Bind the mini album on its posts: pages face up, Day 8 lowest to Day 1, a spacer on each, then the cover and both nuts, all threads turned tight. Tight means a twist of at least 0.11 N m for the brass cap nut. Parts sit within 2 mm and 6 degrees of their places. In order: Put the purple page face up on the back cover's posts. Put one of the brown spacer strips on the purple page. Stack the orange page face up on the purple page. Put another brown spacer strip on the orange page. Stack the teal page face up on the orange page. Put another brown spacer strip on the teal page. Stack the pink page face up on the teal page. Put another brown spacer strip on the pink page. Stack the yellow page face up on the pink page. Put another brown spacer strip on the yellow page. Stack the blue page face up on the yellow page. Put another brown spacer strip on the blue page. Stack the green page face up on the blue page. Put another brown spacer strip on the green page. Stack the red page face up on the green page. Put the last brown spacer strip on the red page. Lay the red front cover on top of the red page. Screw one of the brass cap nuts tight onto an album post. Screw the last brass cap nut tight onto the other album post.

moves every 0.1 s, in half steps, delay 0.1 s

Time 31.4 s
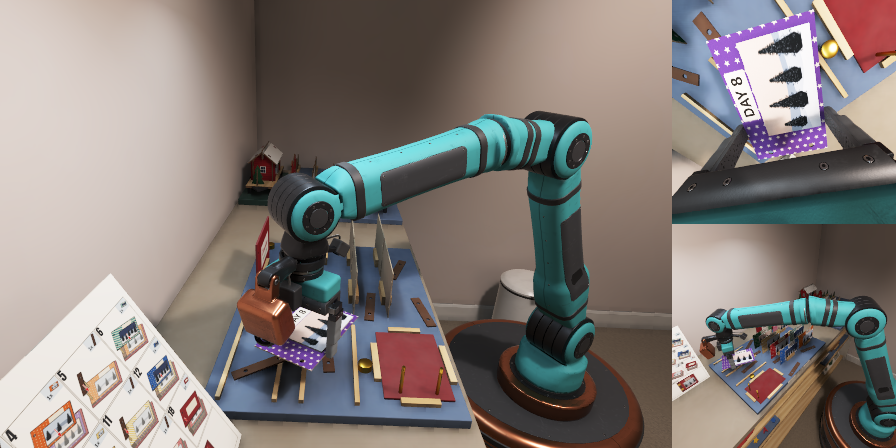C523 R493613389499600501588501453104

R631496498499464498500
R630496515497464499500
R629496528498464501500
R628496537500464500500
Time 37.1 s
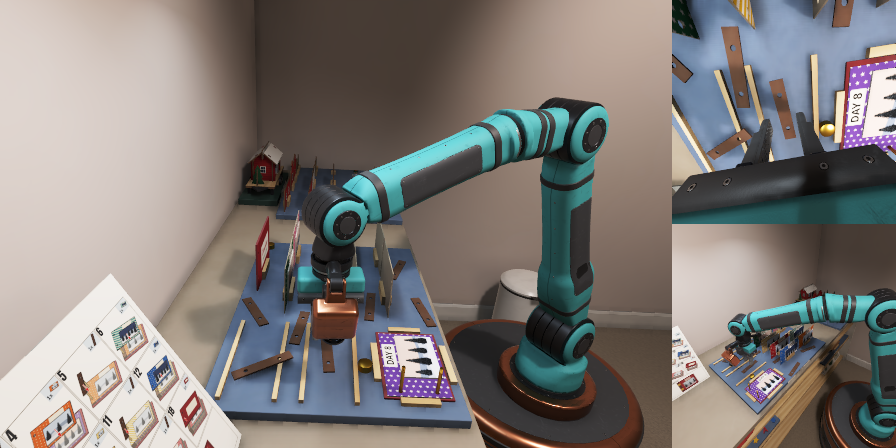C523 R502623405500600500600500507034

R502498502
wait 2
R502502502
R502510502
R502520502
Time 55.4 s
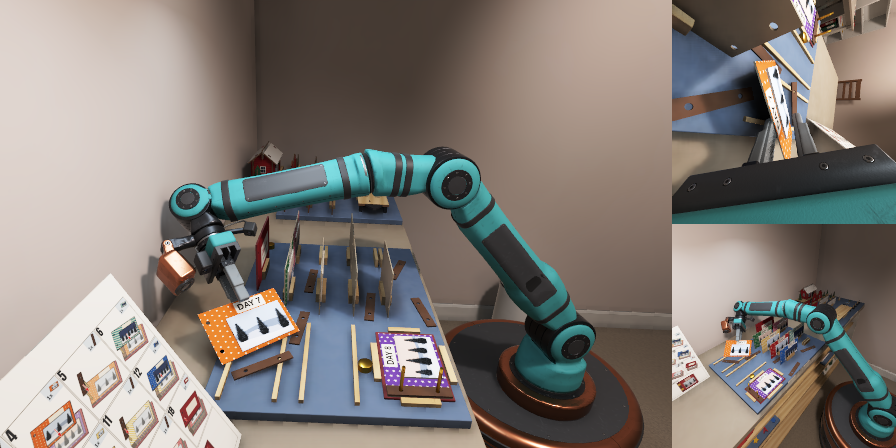C523 R461616419552556436535417457035

R502496501500500500540
R502496501499500502540
R502496501499500502529
hold
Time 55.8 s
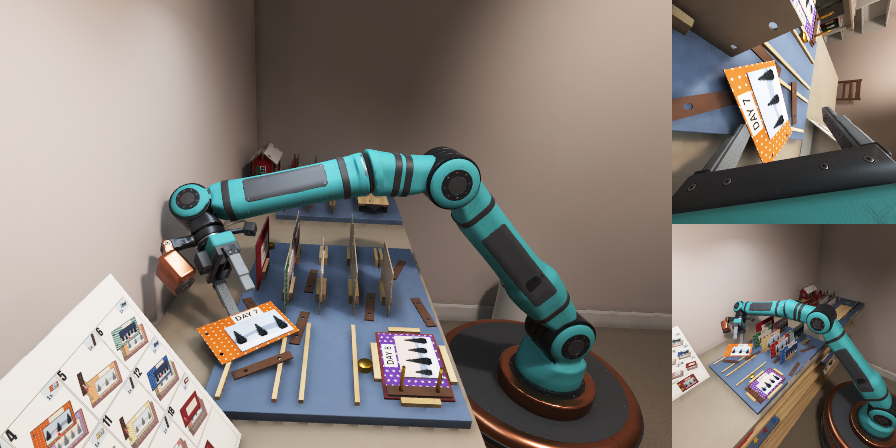C523 R461616419552556436536417457110

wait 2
R500496503502500501500
R500496503505500504500
R497496500512500510500
R497500495520500517500
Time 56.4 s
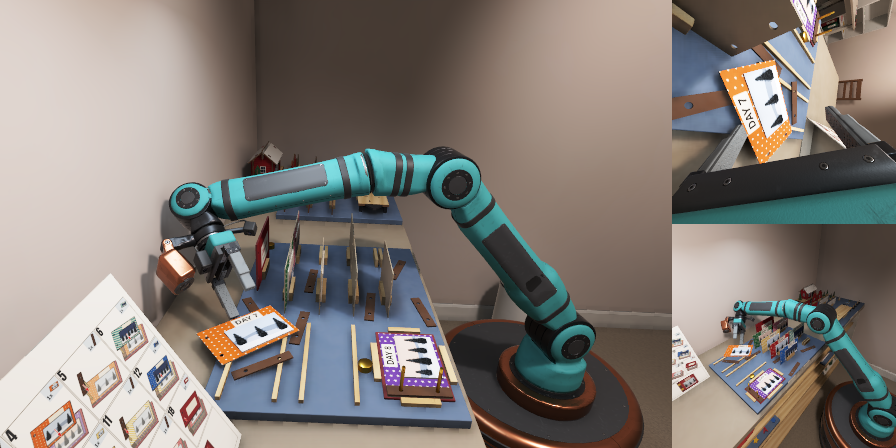C523 R461616419552557436536418456110

R497502487528500523500
R498506483532500527500
R500508482536500529500
R500508482536500529500
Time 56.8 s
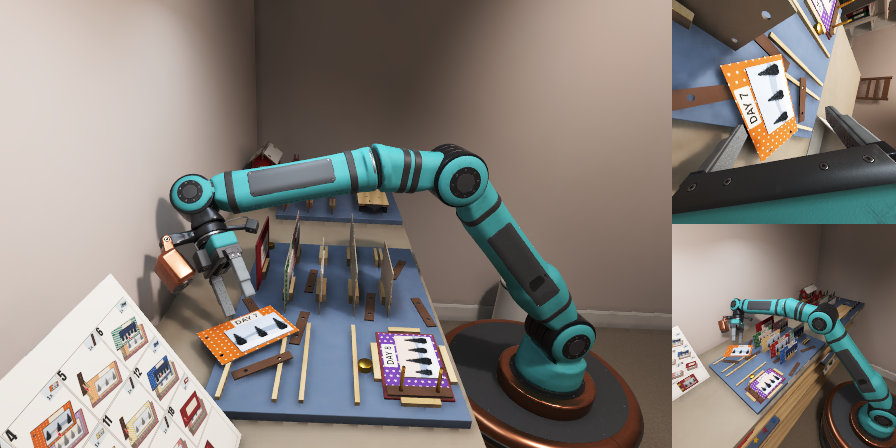C523 R460617417544571446545430445110

R498506483536500529500
R498506483534500531500
R498506483534500531500
R500506482534500531500
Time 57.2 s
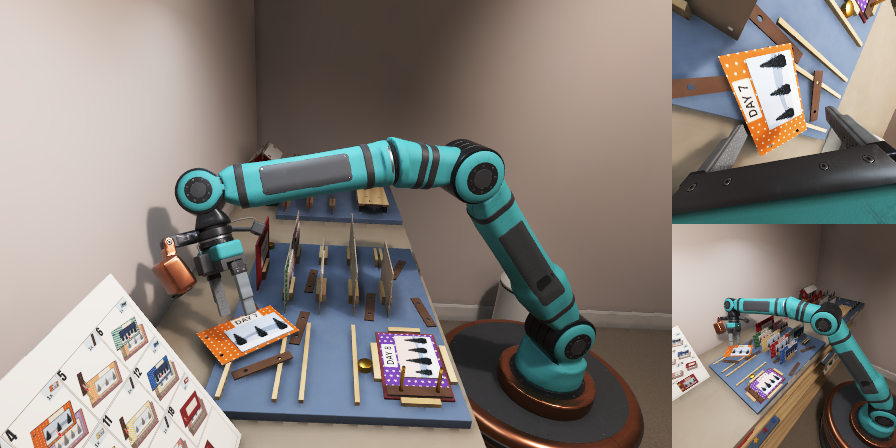C523 R460619414531588463555452432110

R500508484536500529500
R500506490536500529500
R501504496533500529500
R500506500530500527500
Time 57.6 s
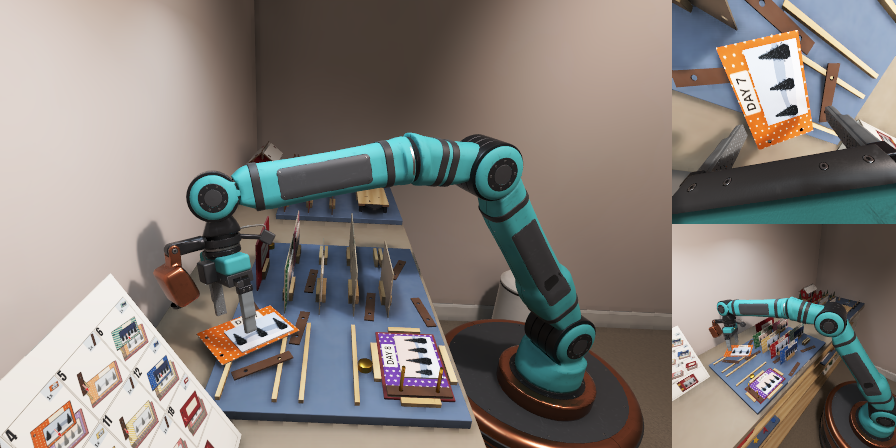C523 R459620411514598483562478424110

R502504501522500520500
R502500501517500514500
R502500501
hold
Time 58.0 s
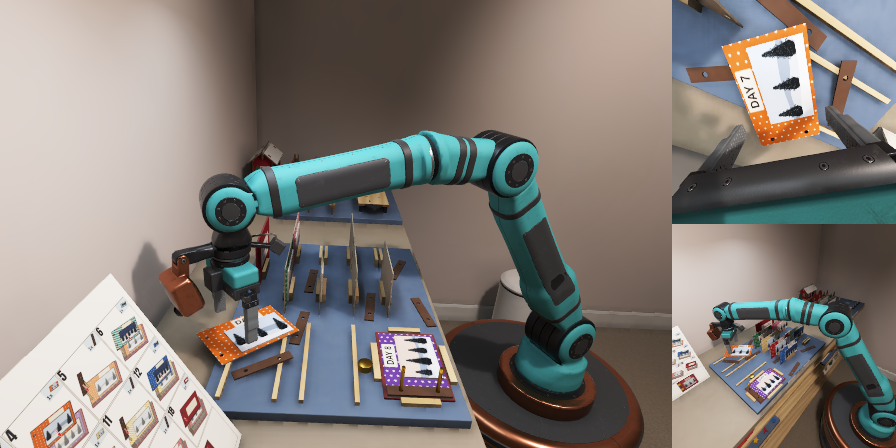C523 R459622411501600498563498422110

hold
hold
R502502501
R502508501
R502520501
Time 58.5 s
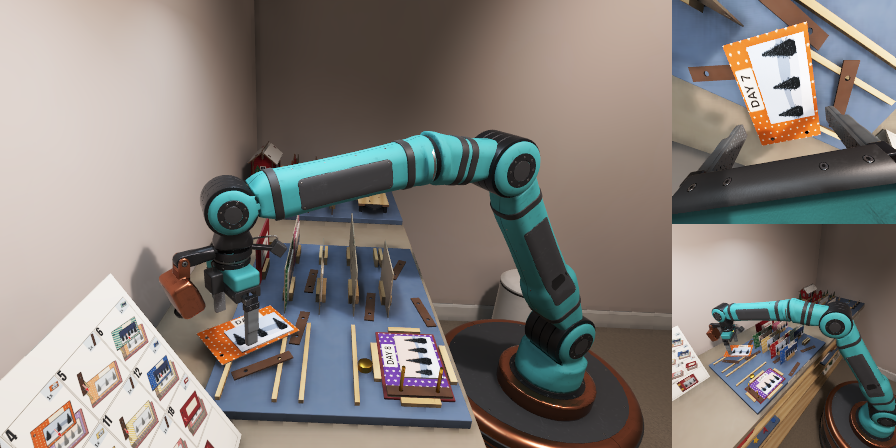C523 R459622410500600500563500423110

R502530501
R500532503
R500528503
R502516501
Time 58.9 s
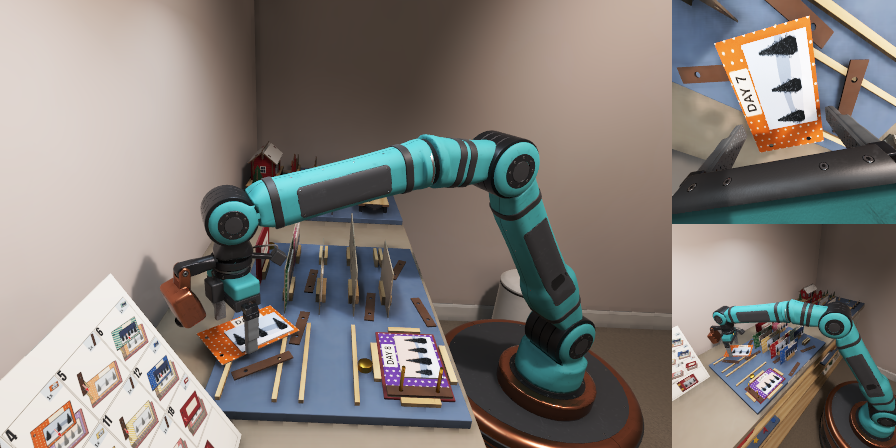C523 R459627410500600500563500423110

R502508501
R502502501
hold
R503498503500500500489
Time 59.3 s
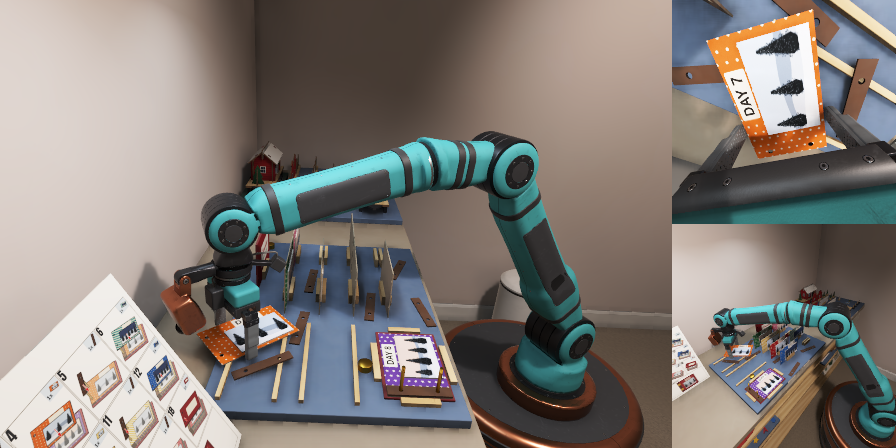C523 R459630410500600500563500423110

hold
hold
hold
R502498501500500500493
R502498501500500500504
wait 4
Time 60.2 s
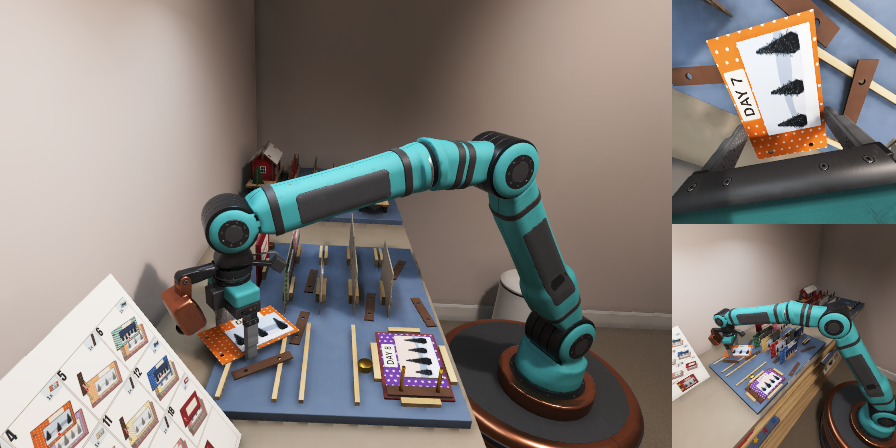C523 R459630410500600500563500423104

R500490503
R502478501500498500500
R512456494499494502500
R528436482499490502500
R553430461500482500500
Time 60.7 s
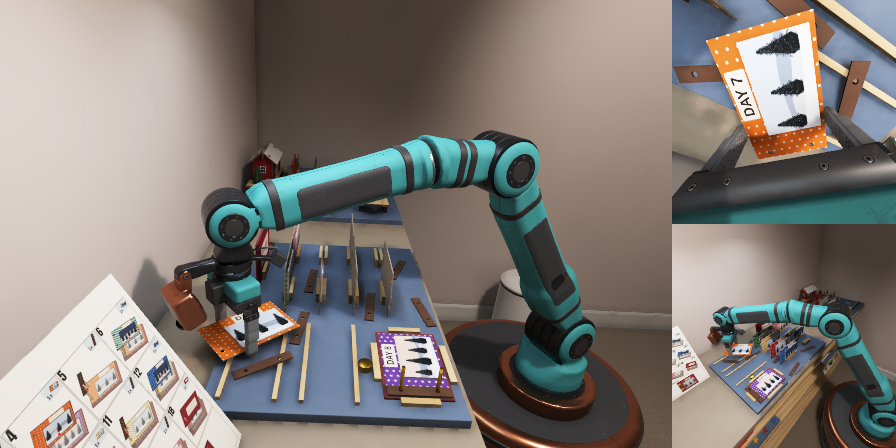C523 R460626410500600500565500424104

R575434443500474500500
R590444431500468500500
R599448429500464500500
R607456433500464500500
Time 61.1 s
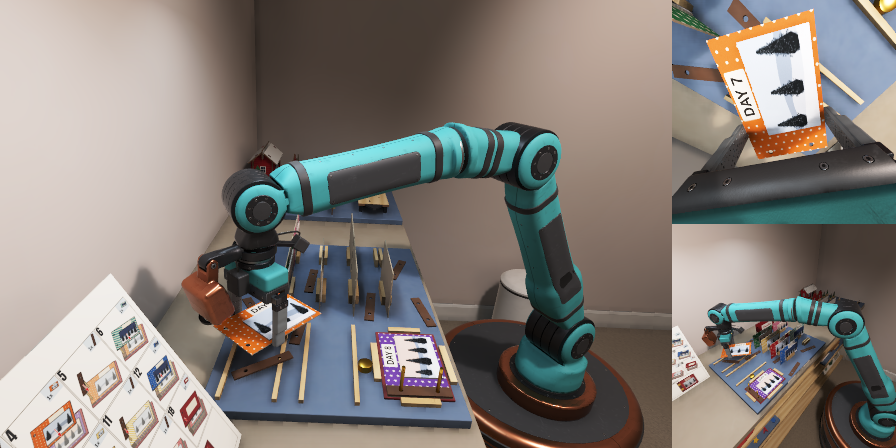C523 R473615400499600500576501435104

R612464441499464498500
R619476454499464498500
R626486467499464498500
R632494481499464498500
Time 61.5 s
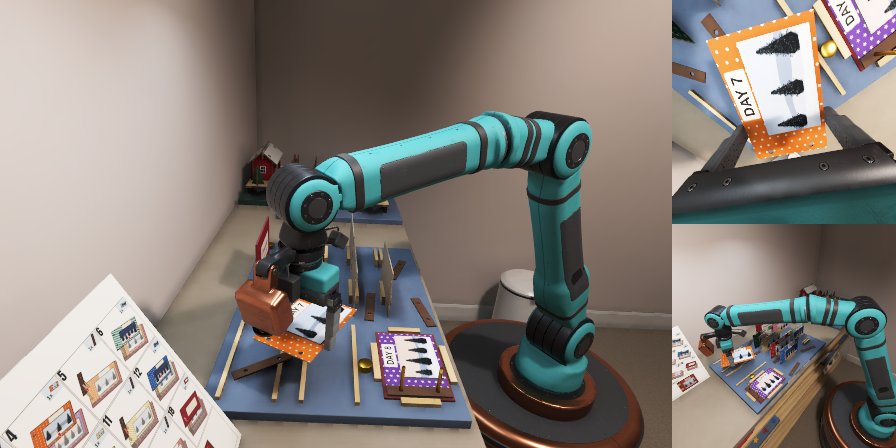C523 R492610389499600500589501454104

R632500496500464500500
R631504512500464500500
R630508526499464498500
R627510536499464498500
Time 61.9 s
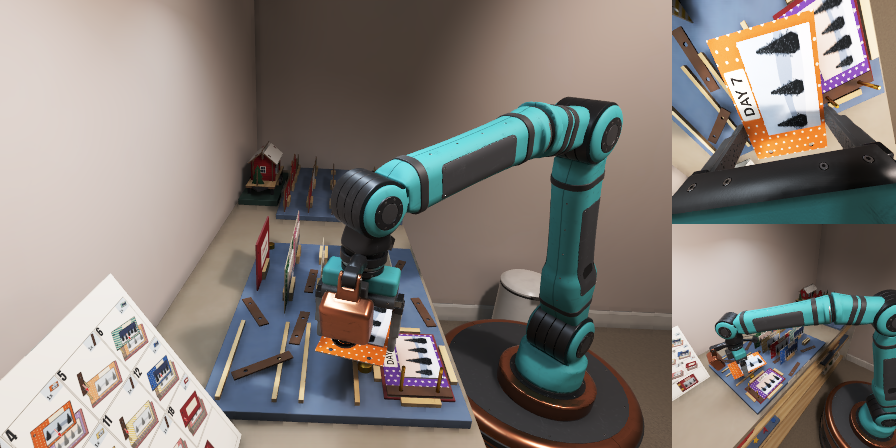C523 R516611389499600500597501475104

R622512539500466498500
R604514535500472500500
R580514527500478500500
R545512515
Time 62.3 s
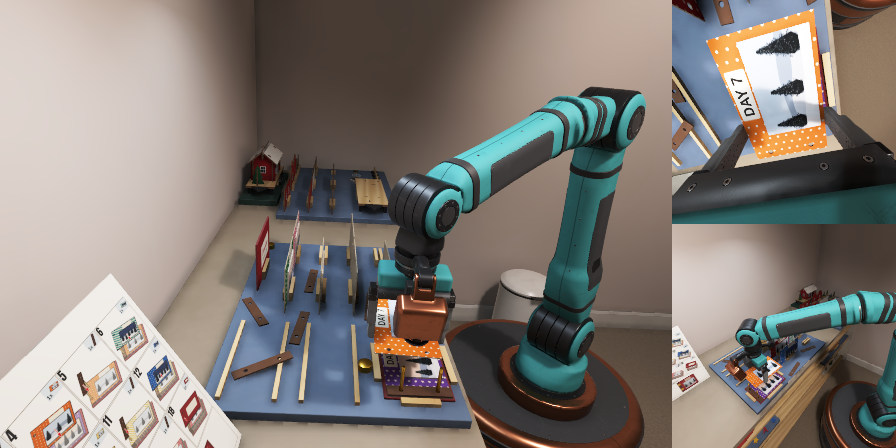C523 R536613395499600500600501494104

R522506507500494498500
hold
hold
hold
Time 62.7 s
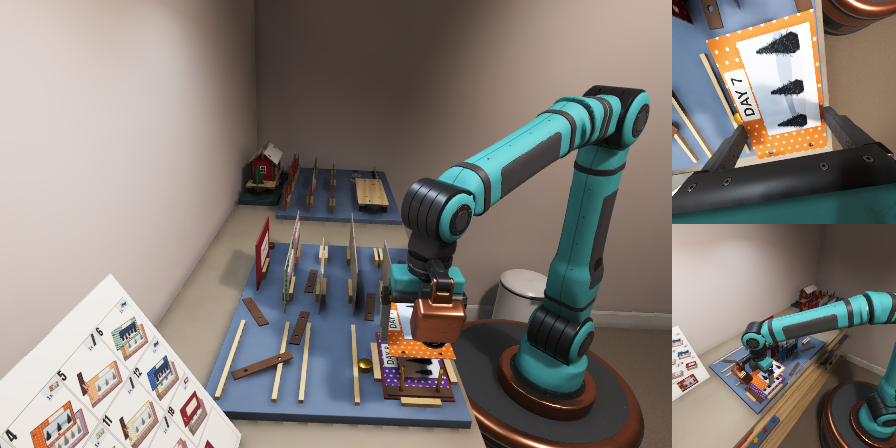C523 R540615396500600500600500498104

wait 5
R500498496
R500498490
R500500482500500502500
R502502478
R502506482
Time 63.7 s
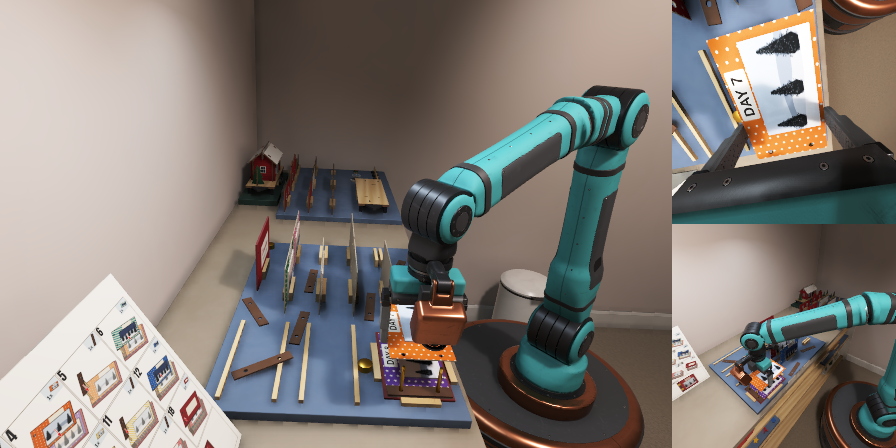C523 R539615394500600500600500498104

R502508488
R502512496
R502516500
R502526502
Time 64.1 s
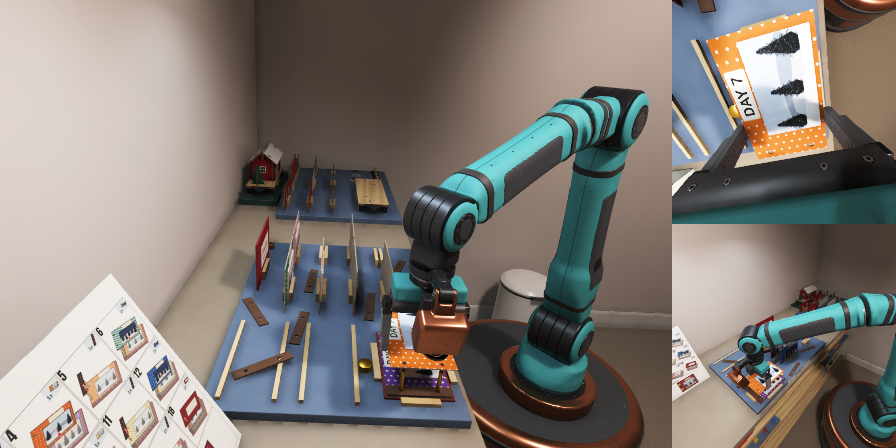C523 R539617391499600500600501498104

R500536502500498500500
R502544502
R502546502
R502536502
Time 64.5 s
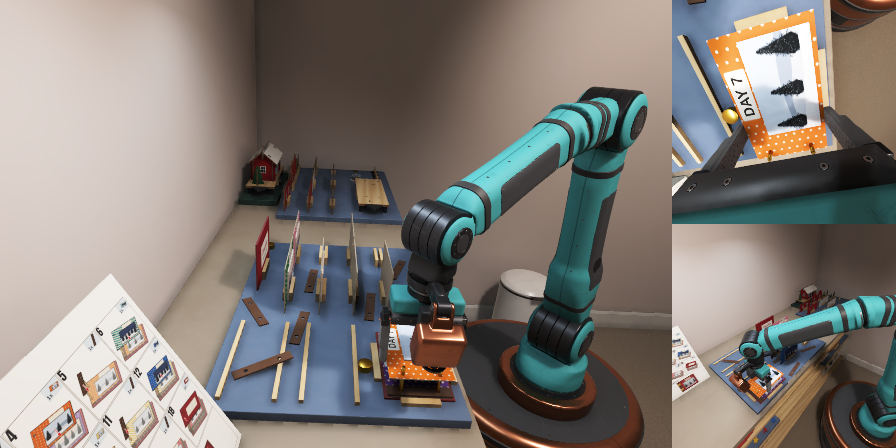C523 R539623391499600500600501499104

R502524502
hold
R502502502
hold
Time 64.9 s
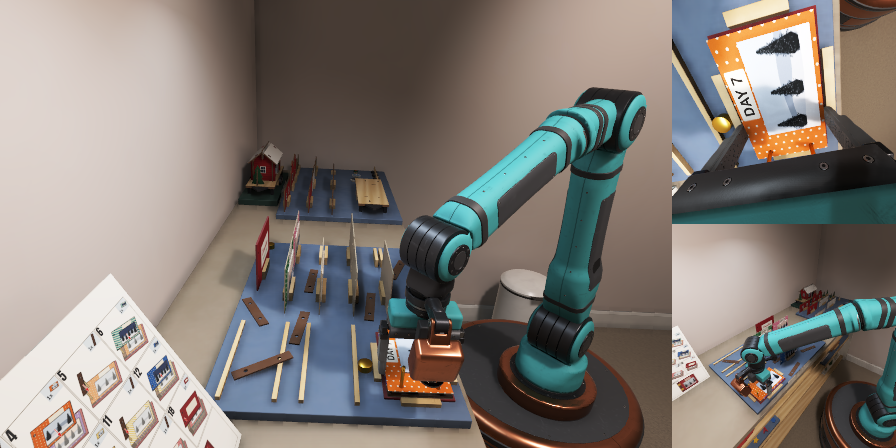C523 R539629391499600500600501499104

hold
R500498502500500500510
hold
hold
hold
